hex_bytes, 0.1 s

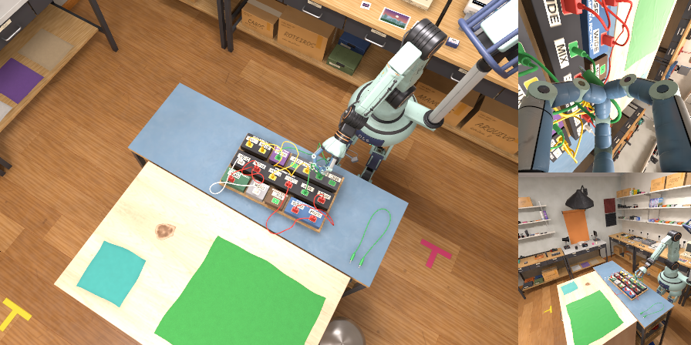R 265 1448 606, -48 64 -60, -64 -72 -25, 0, tips 0 -6 131, 8 2 135, -8 2 135. Base. Camera 1626, 2 92 38, 100 -2 0

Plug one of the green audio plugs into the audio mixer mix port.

75180D8057FC80B725D03800800800800800800800800800800800800
